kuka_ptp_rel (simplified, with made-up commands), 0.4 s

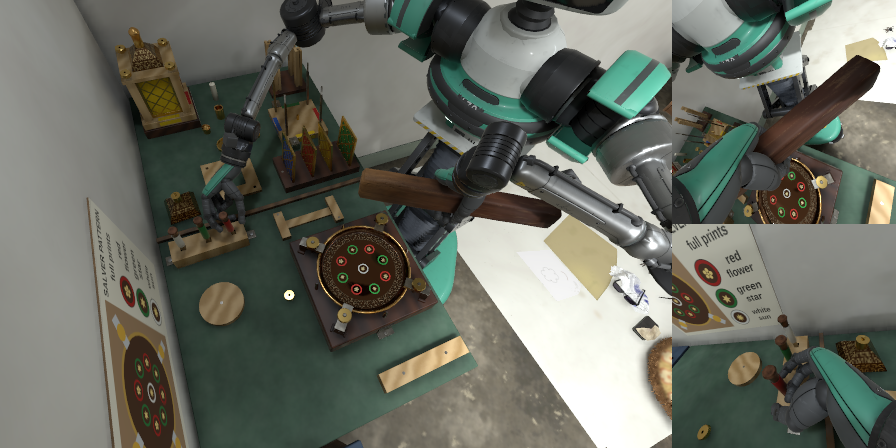R joints 57 62 -69 90 68 -26 80, 608 -239 89, 22 74 -63, 87 -44 -22, 20, tips 12 23 124, 21 74 125, 5 40 109, -10 38 59, -21 38 55. L joints 99 49 -76 115 119 -102 -77, 355 141 287, 23 19 -95, 82 48 29, 0, tips 17 -53 119, 21 -62 125, 4 -55 123, -12 -55 120, -27 -65 109. Torso joints 264. Base. Camera 755 188 805, -40 -31 -86, -71 70 8

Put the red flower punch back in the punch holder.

R: PTP_REL {A1 3.31, A2 8.10, A3 -1.05, A4 5.35, A5 8.64, A6 -1.13, A7 -4.98}
R: GRIP(19.4)
R: SET_index({index_x 0.3, index_y 0.9, index_z 0.8})
L: PTP_REL {A1 0.48, A2 -8.82, A3 -3.91, A4 -2.68, A5 -5.38, A6 5.37, A7 8.14}
